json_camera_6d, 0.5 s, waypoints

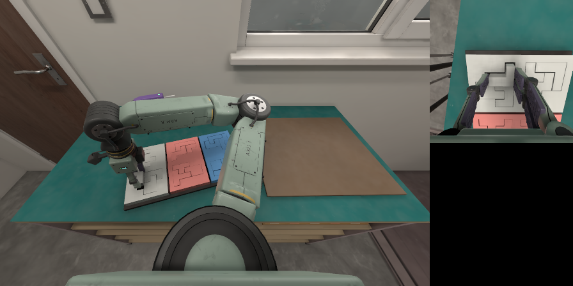R -269 116 496, -12 66 74, -27 -74 62, 49. Base. Head 0 50. Camera 517, 0 -64 -77
{"arm": {"position": [-0.269, 0.116, 0.496], "rotation": [-0.954, 0.127, -0.272, -0.274, -0.738, 0.617], "gripper": 0.049}, "base": [0.000, 0.000, 0.000], "head": [0.001, 0.875]}

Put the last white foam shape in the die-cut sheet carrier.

{"arm": {"position": [-0.273, 0.124, 0.503], "rotation": [-0.962, 0.204, -0.184, -0.275, -0.736, 0.619], "gripper": 0.049}, "base": [0.000, 0.000, 0.000], "head": [0.003, 0.873]}
